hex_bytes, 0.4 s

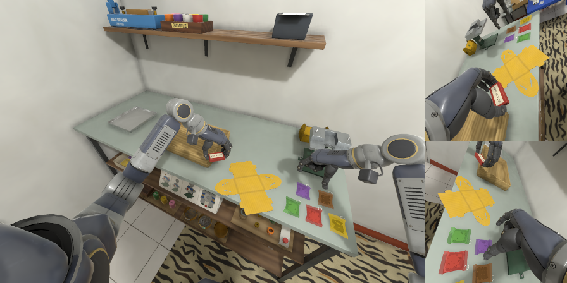R 342 446 322, -1 100 0, -64 -1 77, 49, tips 15 2 126, 15 89 125, 6 43 75, -10 40 66, -21 39 59. L 14 447 422, 0 100 0, -98 0 -18, 56, tips 15 -13 125, 21 -83 125, 4 -84 125, -12 -79 122, -28 -80 109. Base. Camera 1371, 0 66 75, 100 0 0

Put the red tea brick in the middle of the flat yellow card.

76BB6193B78282A4C691C8028457B58027D87B48008008008008008008008008009D84A59997F580781E935800800800800800800800800800800800800800800800800800800
